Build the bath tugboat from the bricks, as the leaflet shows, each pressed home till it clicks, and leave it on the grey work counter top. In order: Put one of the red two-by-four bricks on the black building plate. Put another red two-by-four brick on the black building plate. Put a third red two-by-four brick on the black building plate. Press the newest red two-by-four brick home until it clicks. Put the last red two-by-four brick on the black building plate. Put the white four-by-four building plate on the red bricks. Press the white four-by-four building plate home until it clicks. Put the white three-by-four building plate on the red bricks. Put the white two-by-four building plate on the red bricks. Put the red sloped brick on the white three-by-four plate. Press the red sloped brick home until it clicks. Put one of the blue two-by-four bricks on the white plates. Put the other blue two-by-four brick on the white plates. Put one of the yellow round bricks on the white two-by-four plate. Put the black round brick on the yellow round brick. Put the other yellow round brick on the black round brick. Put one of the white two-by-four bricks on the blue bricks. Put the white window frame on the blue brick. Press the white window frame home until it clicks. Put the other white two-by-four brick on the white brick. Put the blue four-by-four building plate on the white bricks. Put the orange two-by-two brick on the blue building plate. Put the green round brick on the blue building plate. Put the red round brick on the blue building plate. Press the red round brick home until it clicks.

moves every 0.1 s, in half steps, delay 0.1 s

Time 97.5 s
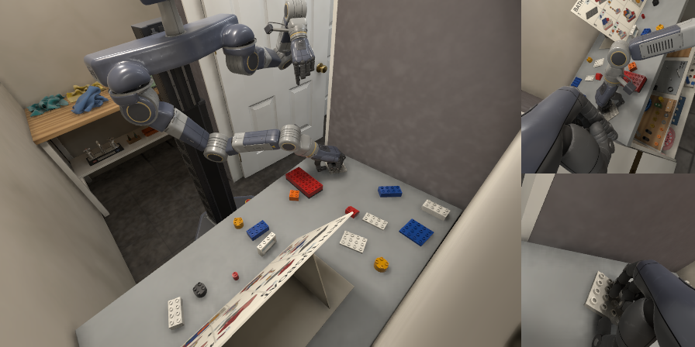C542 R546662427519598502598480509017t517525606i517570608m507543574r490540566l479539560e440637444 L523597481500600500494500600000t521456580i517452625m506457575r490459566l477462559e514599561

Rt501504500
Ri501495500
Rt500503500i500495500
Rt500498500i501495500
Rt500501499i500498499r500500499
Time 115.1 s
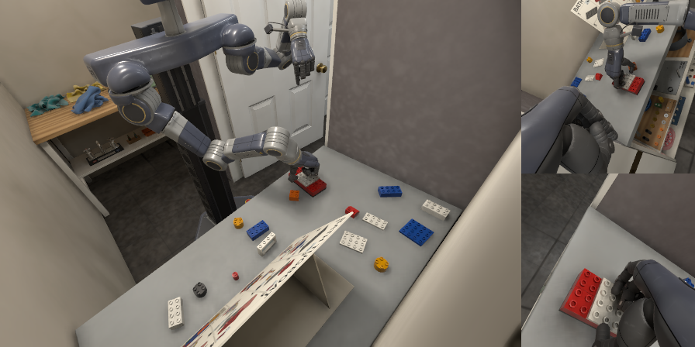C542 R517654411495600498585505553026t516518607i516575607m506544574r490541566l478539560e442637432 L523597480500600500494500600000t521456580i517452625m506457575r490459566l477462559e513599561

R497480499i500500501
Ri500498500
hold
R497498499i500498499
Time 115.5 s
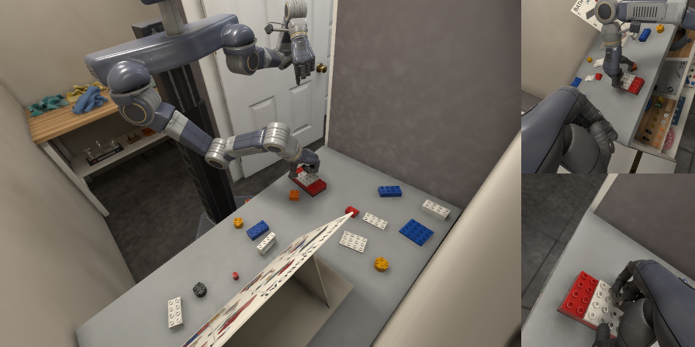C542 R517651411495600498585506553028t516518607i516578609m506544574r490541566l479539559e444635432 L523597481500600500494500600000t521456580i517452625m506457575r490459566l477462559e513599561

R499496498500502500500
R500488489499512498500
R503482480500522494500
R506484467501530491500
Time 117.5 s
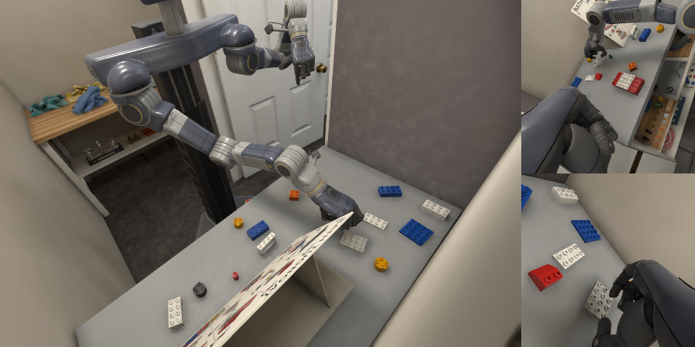C542 R537650354508598484586485452017t517525606i517570608m506544575r490541566l479539560e453626421 L523597480500600500494500600000t521456580i517452625m506457575r490459566l477462559e513599561

R509514475492530497500
R503508486495518498500
R499502496
hold
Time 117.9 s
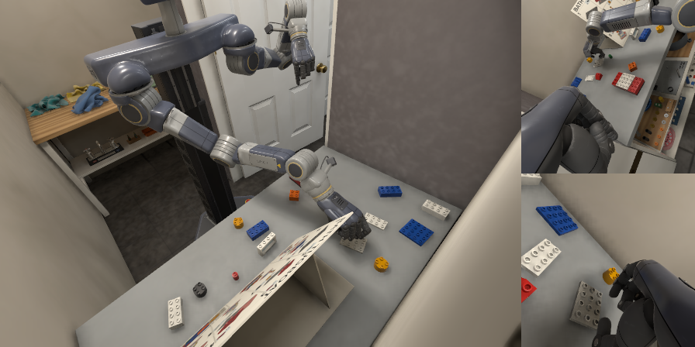C542 R539653348506597478575481436017t517525606i517570608m506544575r490541566l479539560e454624420 L523597480500600500494500600000t521456580i517452625m506457575r490459566l477462559e513599561

hold
hold
R496520501
R494538502499498498500
R494538502
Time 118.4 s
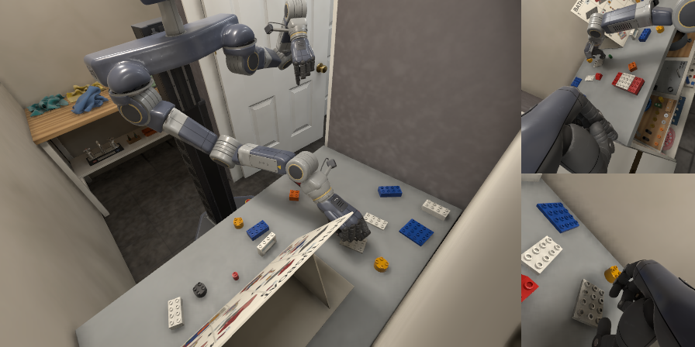C542 R539656348506597478575481437017t517525606i517570608m506544575r490541566l479539560e454625420 L523597481500600500494500600000t521456580i517452625m506457575r490459566l477462559e513599561

R496528500
R496520500
R498514501
R498508501
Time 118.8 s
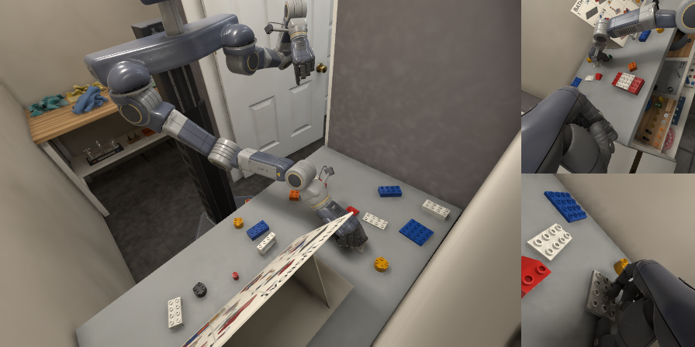C542 R539662348507597478575480437017t517525606i517570608m506544575r490541566l479539560e452627420 L523597480500600500494500600000t521456580i517452625m506457575r490459566l477462559e513599561

hold
R496504501502500499500
Rt501504500i500496500e504498505
Ri500495500
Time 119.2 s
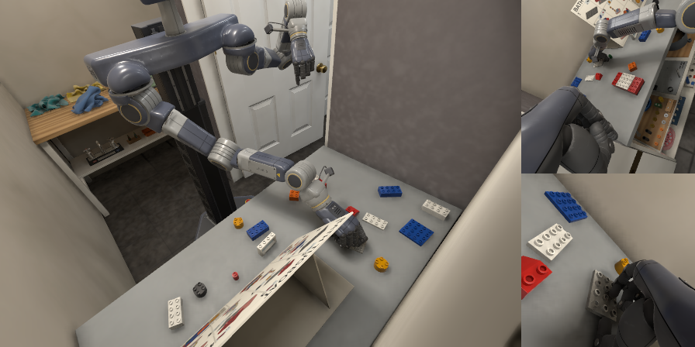C542 R539662348508597478575480437016t516525606i517569608m506544575r490541566l479539560e452627420 L523597480500600500494500600000t521456580i517452625m506457575r490459566l477462559e513599561

R498504501t501504500i500495500
Ri501495500
Rt501500500i500499500
Rt501502499i501497499m500500498r500500498l500500498
Rt501505498i501495497m500500497r500500497l501500497
Rm500500497
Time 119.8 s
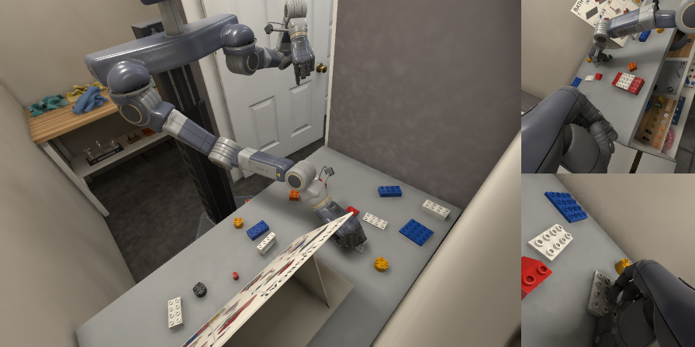C542 R539662348508597478575480437012t517527606i518565607m506544573r490541565l478539559e452627420 L523597481500600500494500600000t521456580i517452625m506457575r490459566l477462559e513599561

Rt501506498i501494498m500500497r500500497l501501497
Rm500500497r500500497
Rm500500497l500500498
Rm500500497r500500497l500500498
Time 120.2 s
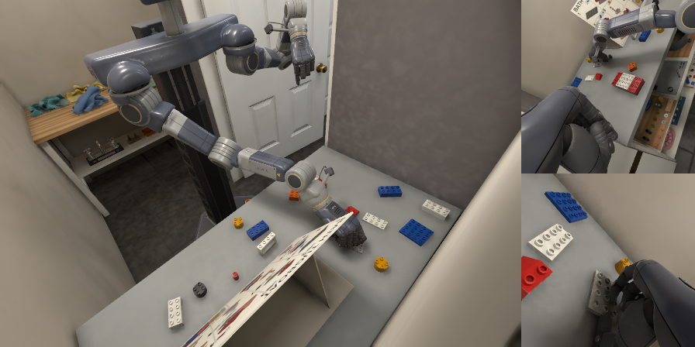C542 R539662348508597478575480437011t517528606i518565607m506544569r490541561l479540555e452627420 L523597481500600500494500600000t521456580i517452625m506457575r490459566l477462559e513599561

hold
R496502501m500500497r500501497l500501498
R496492501
R496480501500498500500m500500497r500501498l500501498
R495468509499492498500t500504498r500501498
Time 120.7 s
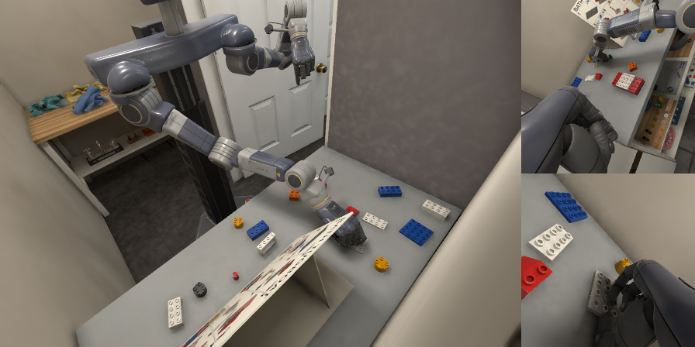C542 R539662348508597478575480437011t517528606i518565608m506544566r490541558l478541553e452627421 L523597480500600500494500600000t521456580i517452625m506457575r490459566l477462559e513599561

R490464519499484498500t500502499i500496499m500501498l500501499
R482468535500474500500t500501499i500497499m500501500r499501500
R474474549500468500500m500500502r500500502l501499501
R468478562500466500500t500502499i501496498l501499502
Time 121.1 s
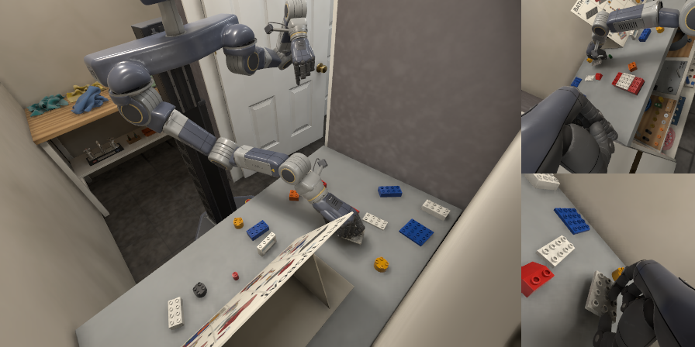C542 R537655353511597479582479447011t517528606i517565608m506545563r490542556l478542551e450629423 L523597481500600500494500600000t521456580i517452625m506457575r490459566l477462559e513599561

R465480574502464499500r500500501
R461482582502464499500t500503499i501495498
R458486590501464502500t500504498m500500499r499501498l500501499
R458490594501464502500i501494498m500501498l500501498e461528526
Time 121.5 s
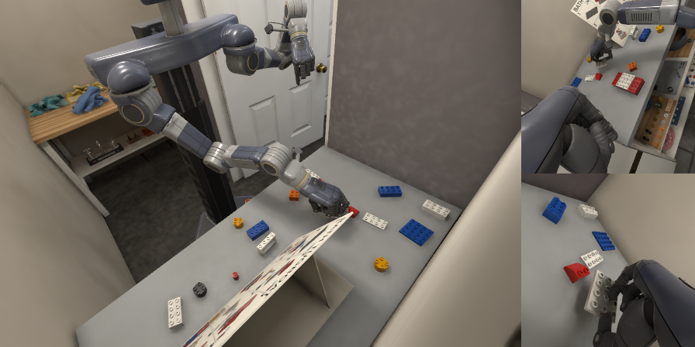C542 R530650371517597483594479474011t517528607i518564608m506544565r490542558l479541553e440639429 L523597480500600500494500600000t521456580i517452625m506457575r490459566l477462559e513599561

R456492595503464501500t500505497i501493497r500501498e458526525
R456496595503466501500e456526519
R458498594501466502500m500500499e456524515
R458500590501464502500e459522512
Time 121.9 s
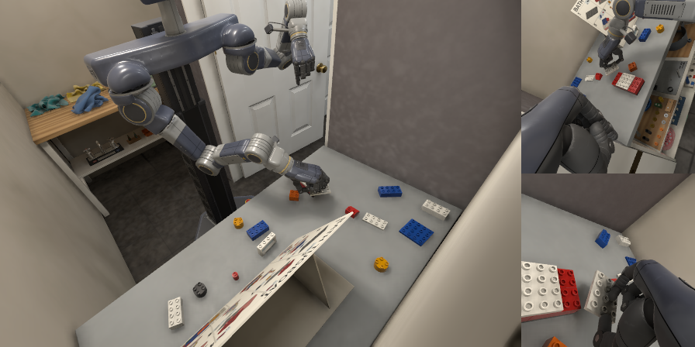C542 R522649390520597487598479497011t517528607i517565608m506545564r490543556l478542551e432643433 L523597481500600500494500600000t521456580i517452625m506457575r490459566l477462559e513599561

R460500584503464501500
R465504576503464501500
R470506566500464500500
R475510551500466500500
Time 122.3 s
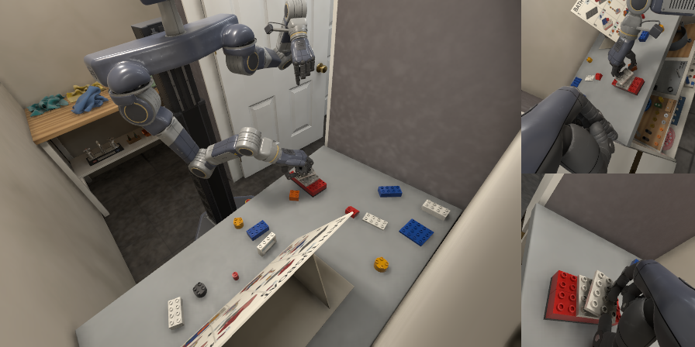C542 R514649409523597493595480524011t517528607i517565608m506545563r490543556l478542551e424648435 L523597481500600500494500600000t521456580i517452625m506457575r490459566l477462559e513599561

R480512538503470501500
R488506520503482501500
hold
R498500501500498500500
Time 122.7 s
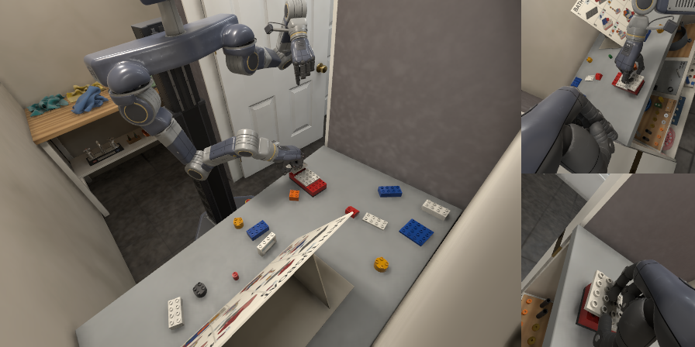C542 R510651418523597498588480543011t517528607i517565608m506545563r490543556l478542551e421649434 L523597480500600500494500600000t521456580i517452625m506457575r490459566l477462559e513599561

hold
hold
R498504501499496509500
R496508501498490516500
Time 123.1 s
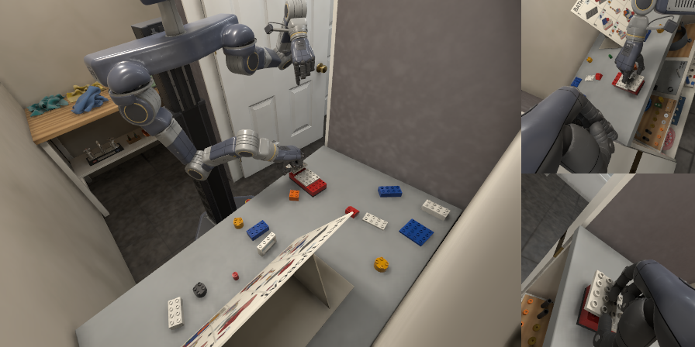C542 R510651418523597499588480544011t517528607i517565608m506545563r490543556l478542551e421649434 L523597480500600500494500600000t521456580i517452625m506457575r490459566l477462559e513599561

R498510501
R499512498499498503500
R497510499
R497506499
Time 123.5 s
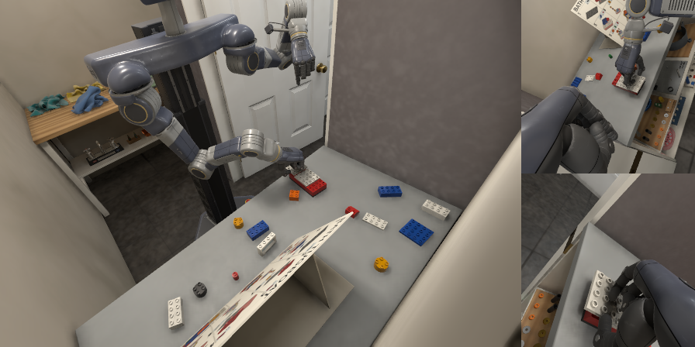C542 R510654418516599498587487548011t517528607i517565608m506545563r490543556l478542551e425647434 L523597480500600500494500600000t521456580i517452625m506457575r490459566l477462559e513599561

hold
R500502500
hold
hold
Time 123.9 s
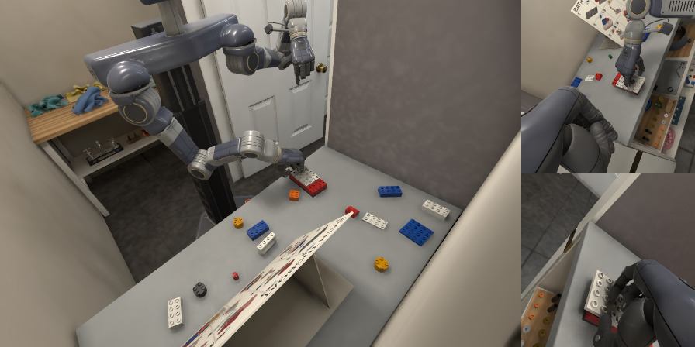C542 R510655418516599498587487548011t517528606i518565608m506545563r490543556l478542551e424647434 L523597481500600500494500600000t521456580i517452625m506457575r490459566l477462559e513599561

R497498499
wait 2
R498498501
R498504501
R498510501
R498516501
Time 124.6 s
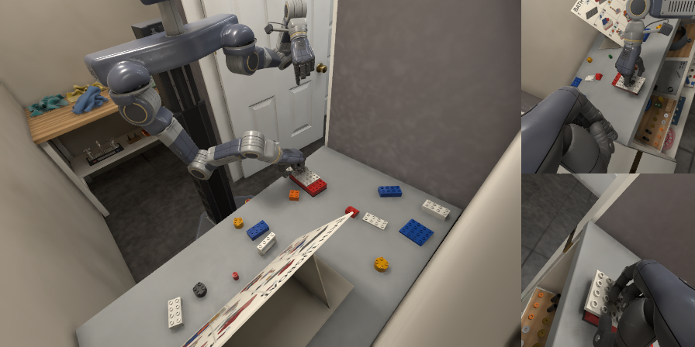C542 R511655418517599498587486548011t517528606i518565608m506545563r490543556l478542551e424647434 L523597481500600500494500600000t521456580i517452625m506457575r490459566l477462559e513599561

R498522501
R498526501
R498530501
R496536501
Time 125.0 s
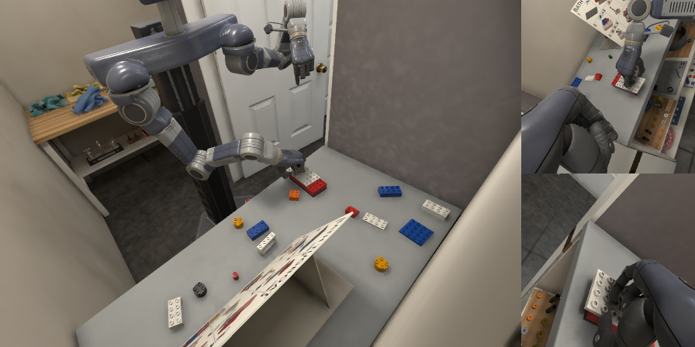C542 R511656418518598499587485547012t517528606i518565606m506545563r490543556l478542551e423648434 L523597481501600500494500600000t521456580i517452625m506457575r490459566l477462559e513599561

R496540501
R496538501
R496536501
hold
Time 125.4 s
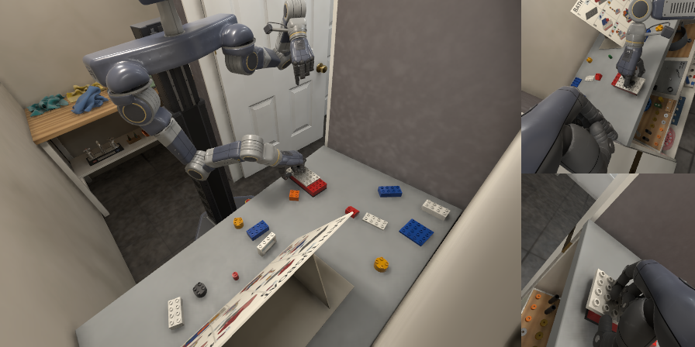C542 R511657418519598499587484547012t517528606i518565604m506545563r490543556l478542551e422648434 L522597481501600500494501600000t521456580i517452625m506457575r490459566l477462559e513599561

hold
R496516501t501511497i501488499m500500501r500500501l500500501
R496500501t501511496i501489498
R496498501t501504498i501496499r500499500l501500500
Rt500500499i500502499m500500499r500500499l500500499
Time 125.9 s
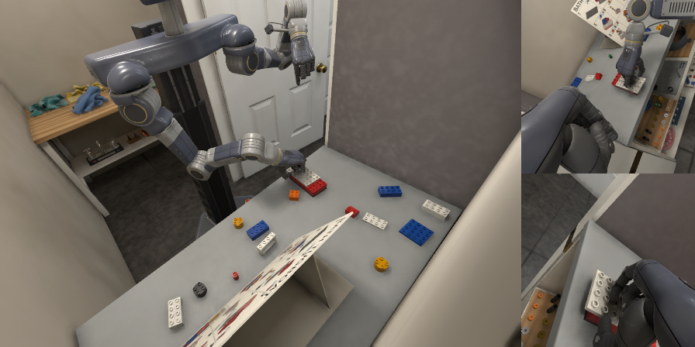C542 R511656418517599499587486548012t517527607i518564606m506545564r490543557l478542552e423648433 L523597481500600500494500600000t521456580i517452625m506457575r490459566l477462559e513599561

R494500500t500498500i500503499m500500499
Rt500496500i500504499
Rt499495500i499505499
Rt499495500i499503501m500499503r500499502l501499502
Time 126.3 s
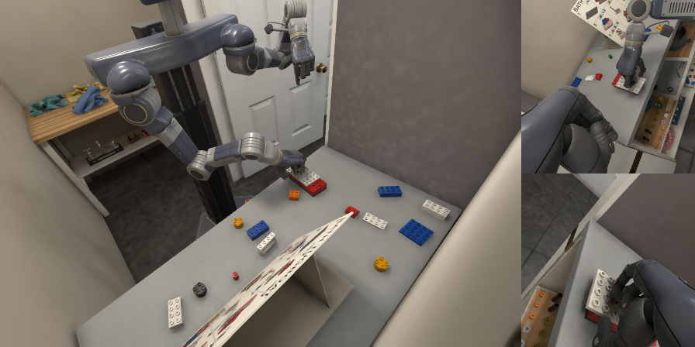C542 R510656418516599498587487548018t517524606i518569604m506545563r490543556l478542551e423648433 L523597481500600500494500600000t521456580i517452625m506457575r490459566l477462559e513599561

Ri499503502m500499507r500497503l501498503
R497496499t500498500m500499507r500498506l500499502
R497482499i499503502l500500502e514494508
R498468501l500500502
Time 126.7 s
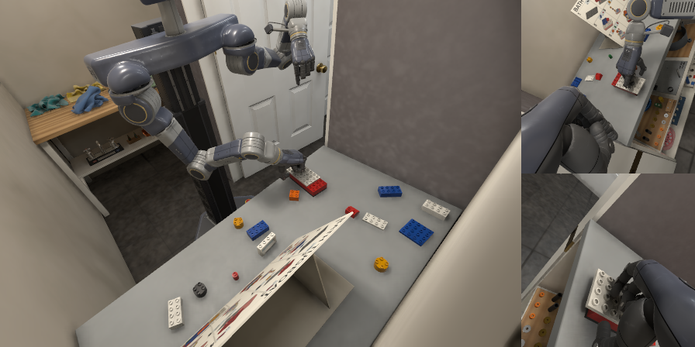C542 R510655417516599498587487548022t516521606i517572607m506544570r490540562l478540554e424647434 L523597480500600500494500600000t521456580i517452625m506457575r490459566l477462559e513599561

R499474503m500500502r500500502
Rm500500503r500500502l500500502
Rr500500502
Rm500500502r500500502l500500502
R497496499r500500502
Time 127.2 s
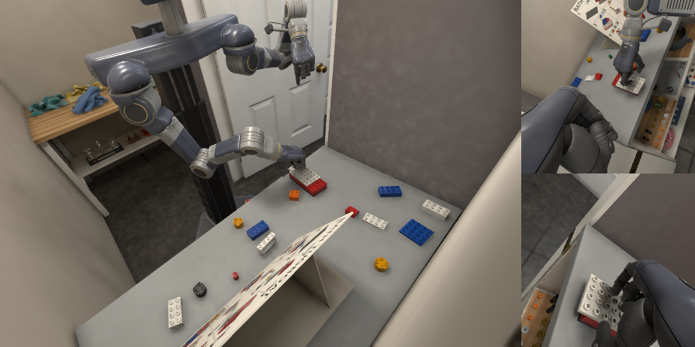C542 R511651418516599498587487548023t516520606i517573607m506544573r490540564l478540556e426647434 L523597481500600500494500600000t521456580i517452625m506457575r490459566l477462559e513599561

R498480501l500500502
R498466501l501499502
R496474500
hold
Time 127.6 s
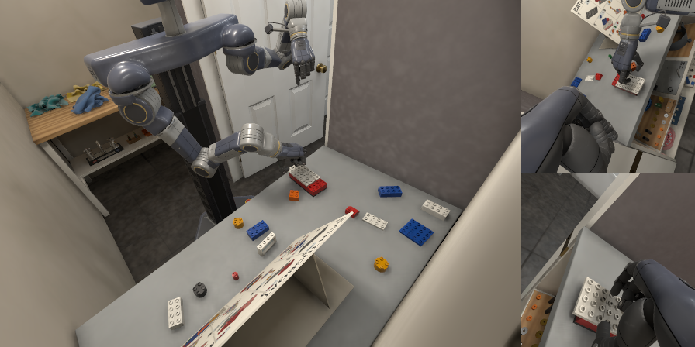C542 R511647418516599498587487548023t516520606i517573607m506544574r490540566l478540559e429645434 L523597481500600500494500600000t521456580i517452625m506457575r490459566l477462559e513599561

R498498501
hold
Ri500501501
Rt513507503i499508504m499500506r500500501
Rt537525501i501533508m498510532r499500517l501498505
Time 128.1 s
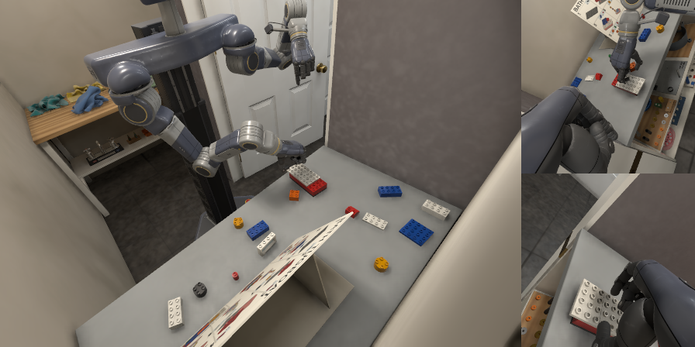C542 R511646418516599498587487548023t519522607i516575609m506543575r490540566l479539559e430645434 L523597480500600500494500600000t521456580i517452625m506457575r490459566l477462559e513599561

Rt548544490i503551501m497553551r496527548l497507529
Rt537558475i509555487m498597528r491578546l487540544
Rt508559466i508533485m500596493r493597514l478576524
Rt490541474i507515489r496575483l484574496
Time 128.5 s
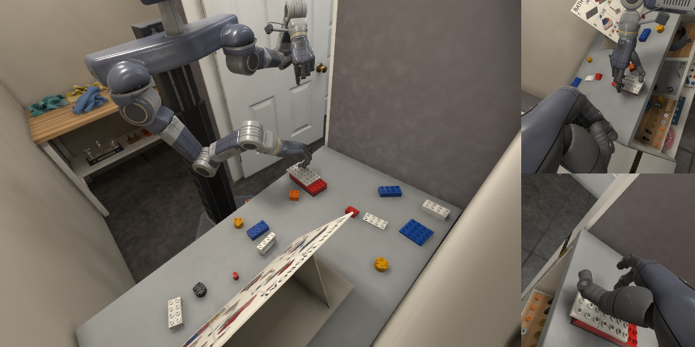C542 R511646418516599498587487548038t571572594i522633606m503617625r484590622l470560601e429645434 L523597480500600500494500600000t521456580i517452625m506457575r490459566l477462559e513599561

Rt491518487i503505495m501512491r501524488l494538487
Rt496502500i498492508m500492506r501504497l499512490
Rt497485511i491462525m499455520r501479513l500496503
Rt487472515i491429527m500413501r504430509l507461514
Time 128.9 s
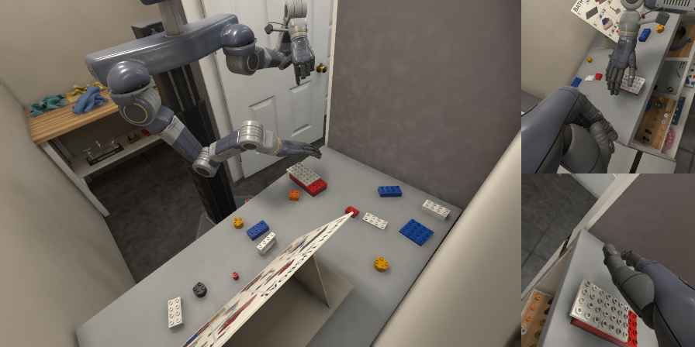C542 R511646418516599498587487548024t562599576i524635605m504642612r483636606l459618590e429645434 L523597480500600500494500600000t521456580i517452625m506457575r490459566l477462559e513599561

Rt474460508i496424514m502411464r506408474l516427496
Rt467460496i500445500m503447453r506432452l516432467
Ri501474496m502484466r502474454l505463460
Rt487484494i500492498r501497479l505492474
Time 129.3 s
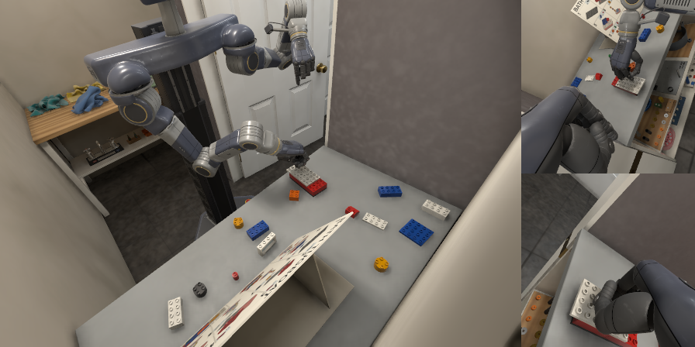C542 R511646418516599498587487548000t531555586i517553626m506546582r489541578l473540577e429645434 L523597480500600500494500600000t521456580i517452625m506457575r490459566l477462559e513599561

Rt495495497i500497499m500498495r500499493l504500493
R499498498502502499500t498498499i500497499l501500495
R513490484503514497500t498498499
R528482467505524496500
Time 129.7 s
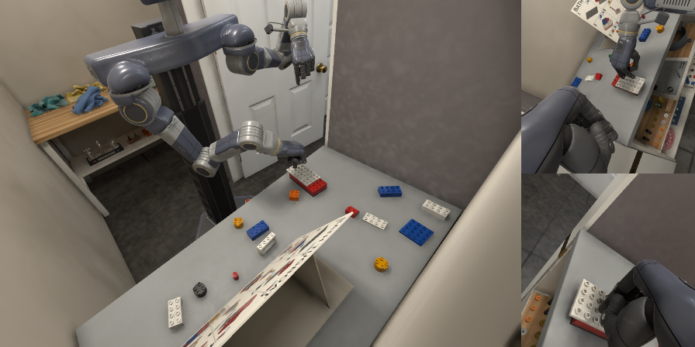C542 R512646416517599499589485544000t522545581i517548624m506543574r490540566l478538560e430645434 L523597481500600500494500600000t521456580i517452625m506457575r490459566l477462559e513599561

R545484450506530493500t499499499
R559490438506532493500
R565496431504530494500
R567500429503528492500r500501500e541472490
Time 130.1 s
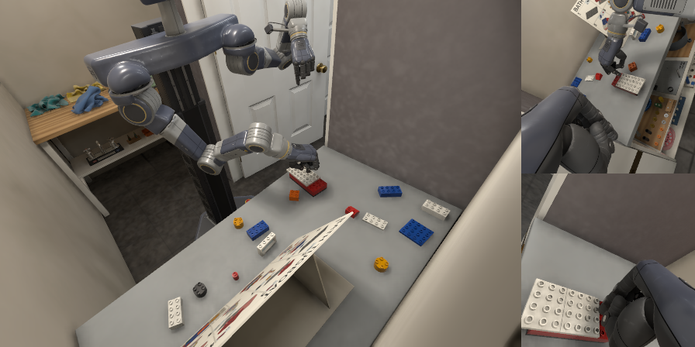C542 R523644405520598499595481524000t521544581i517548624m506543574r490540566l478538559e435642433 L523597480500600500494500600000t521456580i517452625m506457575r490459566l477462559e513599561

R566502427503528492500e541470488
R567504429502526493500e538468483
R567508429502526493500e537466479
R567510429502526493500e536464477
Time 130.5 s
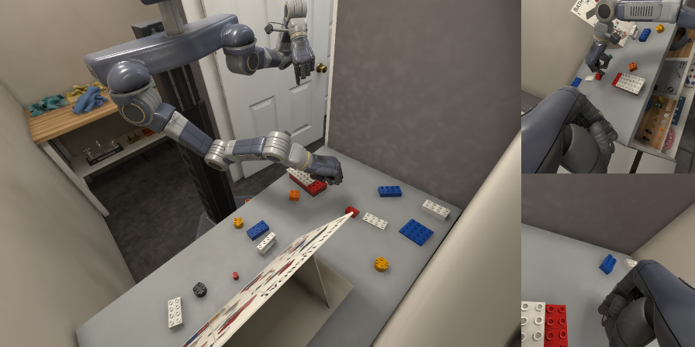C542 R538645389524597497597476504000t521544581i517548624m506543574r490541566l478538559e445635429 L523597480500600500494500600000t521456580i517452625m506457575r490459566l477462559e513599561

R567510429501526491500
R567512431501528491500
R564516432501530491500
R559518438500532489500
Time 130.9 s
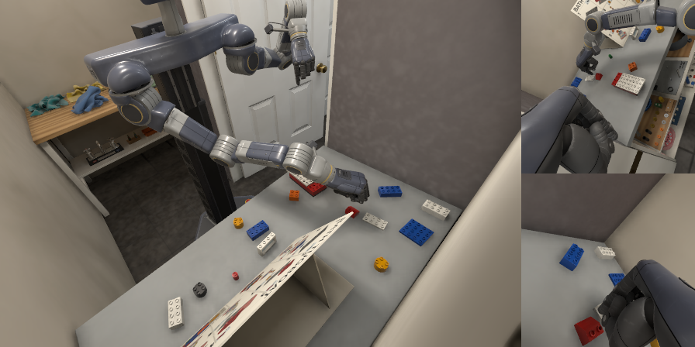C542 R554648373528596494595472484000t521544581i517548624m506543574r490541566l478538559e453626423 L523597480500600500494500600000t521456580i517452625m506457575r490459566l477462559e513599561

R549522449498532490500
R533522463499528492500
R517514483498516494500
hold
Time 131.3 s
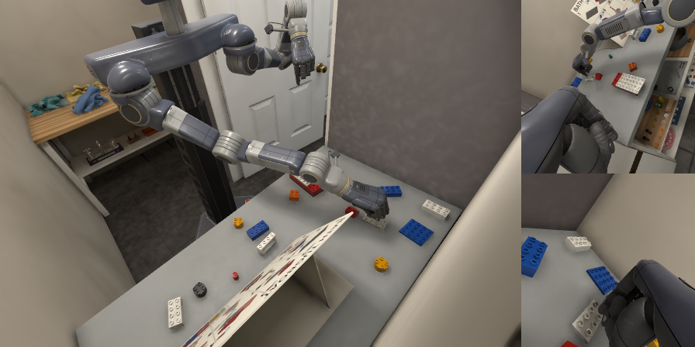C542 R564653363531594488587467464000t521544581i517548624m506543574r490541566l478538559e458618417 L523597480500600500494500600000t521456580i517452625m506457575r490459566l477462559e513599561

hold
hold
hold
hold
R496512501
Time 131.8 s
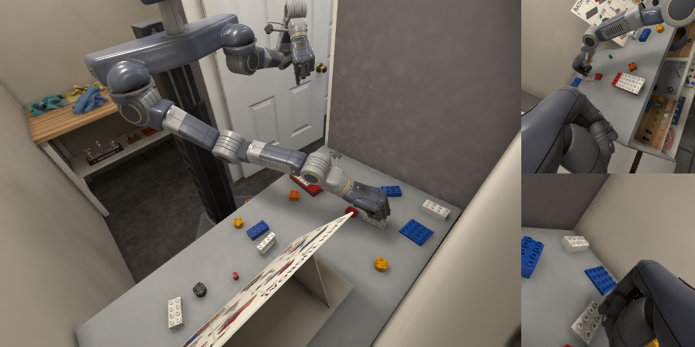C542 R564653363531594487587466464000t521544581i517548624m506543574r490541566l478538559e458618417 L523597480500600500494500600000t521456580i517452625m506457575r490459566l477462559e513599561

R494524502
R496524500
R495516498501500497500
R485508495
